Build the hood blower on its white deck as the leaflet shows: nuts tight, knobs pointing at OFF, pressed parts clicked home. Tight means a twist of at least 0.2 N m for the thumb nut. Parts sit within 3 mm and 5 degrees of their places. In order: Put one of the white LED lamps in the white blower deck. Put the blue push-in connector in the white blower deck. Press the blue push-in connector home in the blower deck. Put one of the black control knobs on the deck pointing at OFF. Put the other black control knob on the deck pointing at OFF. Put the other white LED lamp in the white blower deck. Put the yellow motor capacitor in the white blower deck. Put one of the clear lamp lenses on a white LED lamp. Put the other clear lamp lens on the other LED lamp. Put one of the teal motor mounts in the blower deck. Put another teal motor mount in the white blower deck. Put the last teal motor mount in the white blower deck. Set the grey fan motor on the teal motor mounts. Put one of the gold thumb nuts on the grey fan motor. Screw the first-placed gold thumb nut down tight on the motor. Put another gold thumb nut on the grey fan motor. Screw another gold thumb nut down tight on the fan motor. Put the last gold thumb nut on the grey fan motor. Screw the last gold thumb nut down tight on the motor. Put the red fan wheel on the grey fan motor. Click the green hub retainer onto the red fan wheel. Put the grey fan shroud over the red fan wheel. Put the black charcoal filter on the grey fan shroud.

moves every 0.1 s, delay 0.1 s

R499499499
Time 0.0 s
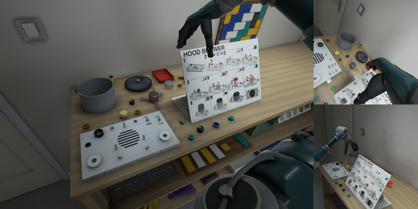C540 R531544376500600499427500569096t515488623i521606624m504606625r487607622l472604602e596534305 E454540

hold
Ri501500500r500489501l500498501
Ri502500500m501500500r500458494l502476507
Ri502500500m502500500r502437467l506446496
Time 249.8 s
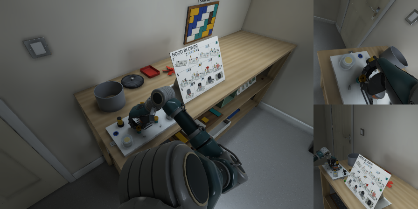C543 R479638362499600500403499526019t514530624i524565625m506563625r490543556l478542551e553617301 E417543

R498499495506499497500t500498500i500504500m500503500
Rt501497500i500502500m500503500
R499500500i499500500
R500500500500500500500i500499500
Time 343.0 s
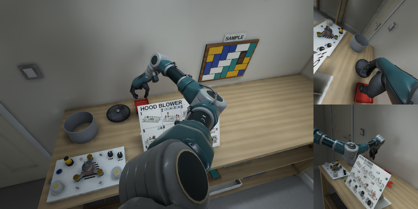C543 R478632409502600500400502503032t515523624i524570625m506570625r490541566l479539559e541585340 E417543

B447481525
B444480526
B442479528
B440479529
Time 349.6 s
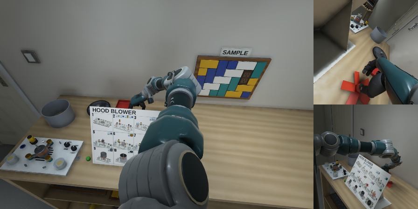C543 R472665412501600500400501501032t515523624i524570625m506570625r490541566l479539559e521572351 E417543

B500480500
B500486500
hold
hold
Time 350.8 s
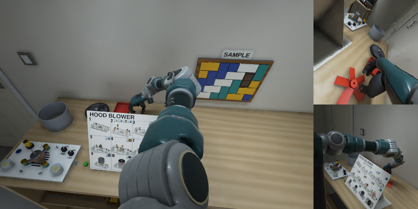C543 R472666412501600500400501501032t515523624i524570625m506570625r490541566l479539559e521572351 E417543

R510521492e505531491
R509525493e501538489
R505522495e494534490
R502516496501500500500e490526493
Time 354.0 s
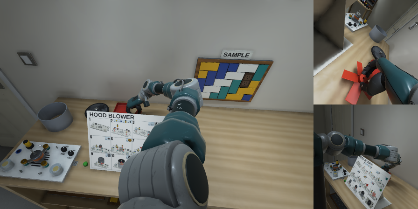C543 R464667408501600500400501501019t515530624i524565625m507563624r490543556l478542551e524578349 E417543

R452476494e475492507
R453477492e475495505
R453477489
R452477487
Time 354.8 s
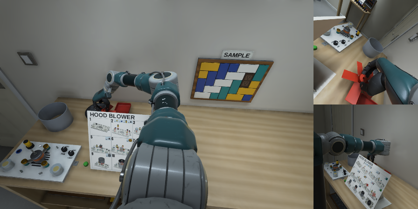C543 R423649401502600499400502501019t515530624i524565625m507563624r489543556l478542551e506576352 E417543

R451482475
R452484471500500501500
R454488467
R455492465500500501500
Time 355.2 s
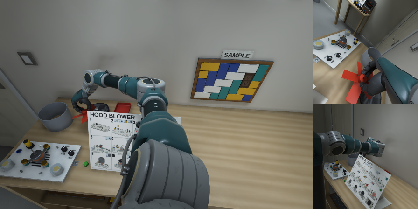C543 R401642390501600498400501501019t515530624i524565625m507563624r489543556l478542551e494581350 E417543

R457496463
R459498463
R461500462
R461501461500500501500
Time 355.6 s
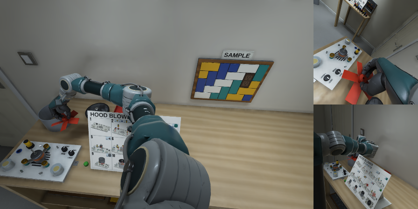C543 R383640376501600498400501501019t515530624i524565625m507563624r489543556l478542551e482586346 E417543

R461501461
R462501462
R464501463e466502483
R467501465
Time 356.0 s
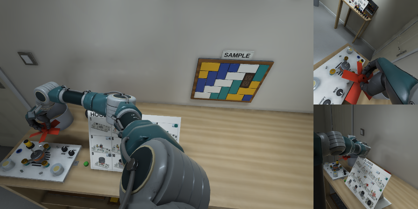C543 R366641360500600498400500500019t515530624i524565625m507563624r489543556l478542551e469589339 E417543

R471500470499500501500t502511497
R477500475t502510497
R484500482
R489499487
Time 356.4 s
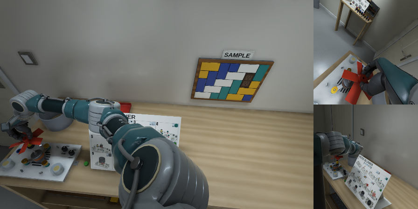C543 R353642347500600497400500500019t515530624i524565625m507563624r489543556l478542551e458589333 E417543

R495499493
R500499497
hold
hold
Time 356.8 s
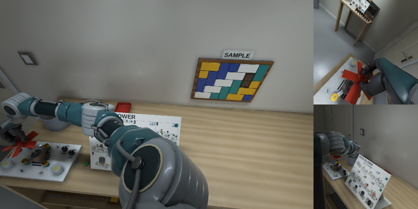C543 R349642344500600497400500500019t516530624i524565625m507563624r489543556l478542551e455589330 E417543

hold
hold
R502499499
hold
hold
R502499499
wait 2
R505506498501499500500
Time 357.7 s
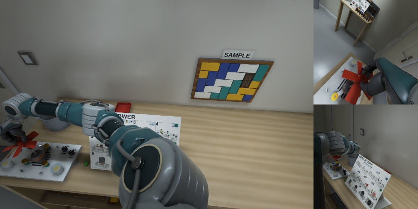C543 R350642344500600497400500500019t516530624i524565625m507563624r489543556l478542551e455589330 E417543

R508514497501498501500
R509515497
R507510498500499501500
R504505498
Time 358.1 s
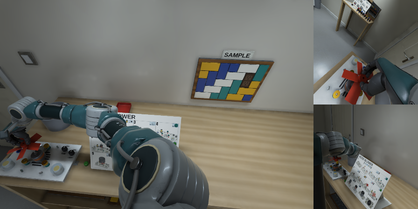C543 R352647344499600498400499499019t516530624i524565625m507563624r489543556l478542551e457592331 E417543

hold
hold
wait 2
R502500498t500510498
R503503499501500500500
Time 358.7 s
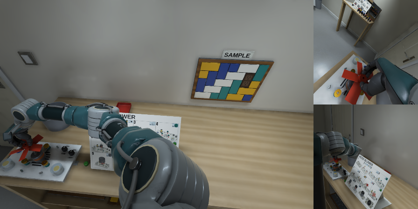C543 R352649344498600498400498498019t516530624i524565625m507563624r489543556l478542551e458593331 E417543

R503504499
R503504499
R502504499
R502505499
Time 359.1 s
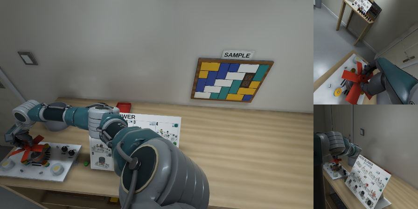C543 R353651344499600498400498498019t515530624i524565625m507563624r489543556l478542551e458593331 E417543

R502505498
R502504498
R501504498501500500500
R501504499
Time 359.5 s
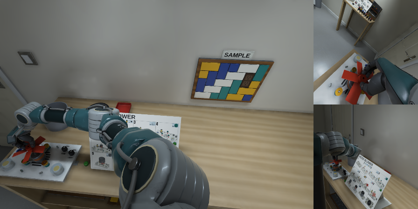C543 R353653344499600498400499498019t515530624i524565625m507563624r489543556l478542551e458594330 E417543

R501504498
R502504498
R502504498
R502504499
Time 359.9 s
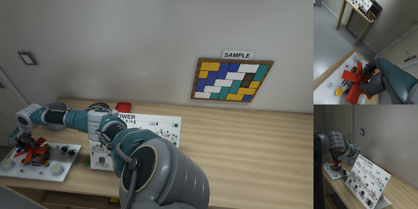C543 R353655344499600499400499498019t515530624i524565625m507563624r489543556l478542551e458595329 E417543

R501504499t502510497m499498499
R501504499
R501504498
R502504498
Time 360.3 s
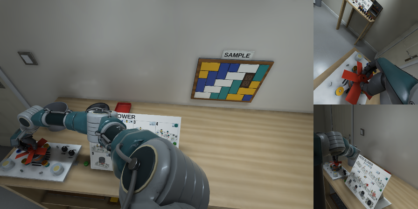C543 R353658344499600499400499498019t515530624i524565625m506563624r489543556l478542551e457596328 E417543

R502504498
R502504498
R501504498
R501504499
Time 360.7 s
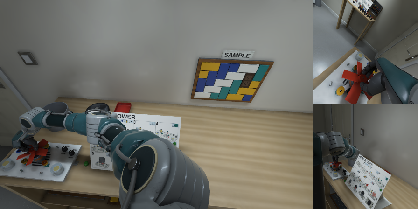C543 R353660344499600499400499498019t515530624i524565625m506563624r489543556l478542551e457596327 E417543

R501504499
R502503498
R502502498
Rt502511497i499492498
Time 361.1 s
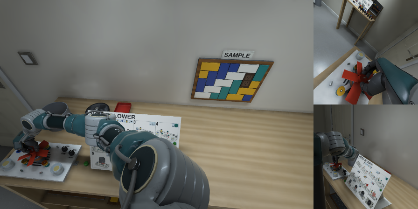C543 R353662344499600499400499498019t515530624i524565625m506563624r489543556l478542551e456597326 E417543

Rt502512496i499491497m500497499
R502499498t502514496i498490497m500496499
hold
hold
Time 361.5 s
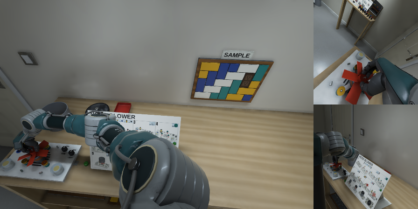C543 R353662344499600499400498498018t515530623i524565625m506563624r489543556l478542551e456597326 E417543

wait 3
Rt501507499i500495499m500498500
Rt500499500i500499500m500499500
Ri500501500m500501500
Rt500499500i499502500m500502500
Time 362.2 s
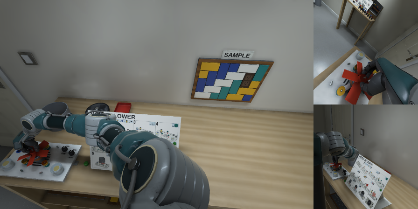C543 R353662344499600499400499498020t515529624i524566625m506563625r489543556l478542551e456597326 E417543

Rt500499500i500502500m500503500
Rt500498500i500502500
hold
Rm500502500r500499502l500499501
Rt500498500m500502500r501497503l501498505
